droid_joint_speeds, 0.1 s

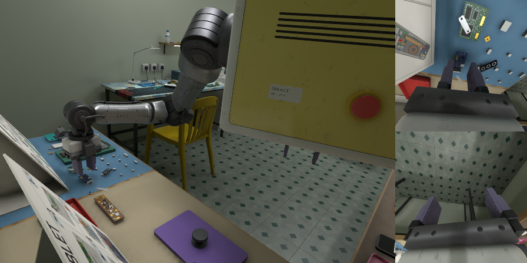R joints 81 18 -116 99 -104 64 -94, 447 -35 908, 0 0 -100, 0 -100 0, 94. L joints 45 24 127 115 -49 -96 -76, -14 586 896, 0 -2 -100, 97 -26 0, 30. Torso joints 445. Base. Camera -499 28 1310, 87 34 -37, 40 -91 9

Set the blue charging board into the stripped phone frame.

[0.00, 0.00, 0.00, 0.00, 0.00, 0.00, 0.00, 0.00, -0.03, -0.02, 0.01, 0.04, 0.05, -0.03, -0.12, 0.68, 0.000, 0.000, 0.000, 0.00]
